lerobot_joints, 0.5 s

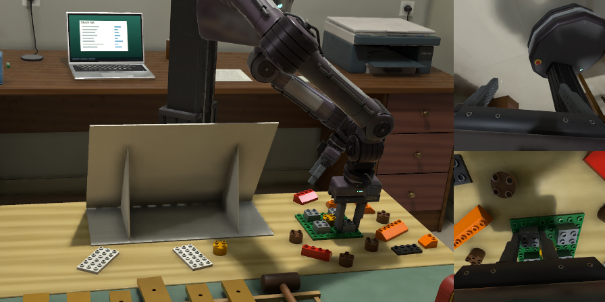R joints 66 44 -108 87 -53 -5 5, 404 -209 766, -10 14 -99, -81 -58 0, 34. L joints -12 -2 29 73 9 -91 -28, 185 350 643, -46 -19 -87, 21 -97 10, 110. Torso joints 812. Base. Camera 642 -1711 1472, -33 88 -34, 93 37 6
{"right_j1.pos": 66.0, "right_j2.pos": 44.3, "right_j3.pos": -108.4, "right_j4.pos": 86.9, "right_j5.pos": -52.6, "right_j6.pos": -5.5, "right_j7.pos": 4.7, "right_grip.pos": 31, "left_j1.pos": -12.1, "left_j2.pos": -2.4, "left_j3.pos": 28.9, "left_j4.pos": 72.7, "left_j5.pos": 8.6, "left_j6.pos": -90.6, "left_j7.pos": -28.0, "left_grip.pos": 100, "t1.pos": 811.5, "forward.pos": 0.0, "left.pos": 0.0, "turn_left.pos": 0.0}

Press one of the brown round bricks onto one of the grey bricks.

{"right_j1.pos": 67.2, "right_j2.pos": 45.6, "right_j3.pos": -107.8, "right_j4.pos": 89.1, "right_j5.pos": -54.1, "right_j6.pos": -5.6, "right_j7.pos": 5.5, "right_grip.pos": 40, "left_j1.pos": -12.2, "left_j2.pos": -2.5, "left_j3.pos": 29.0, "left_j4.pos": 72.8, "left_j5.pos": 8.5, "left_j6.pos": -90.6, "left_j7.pos": -28.1, "left_grip.pos": 100, "t1.pos": 811.9, "forward.pos": -0.1, "left.pos": 0.1, "turn_left.pos": 0.0}
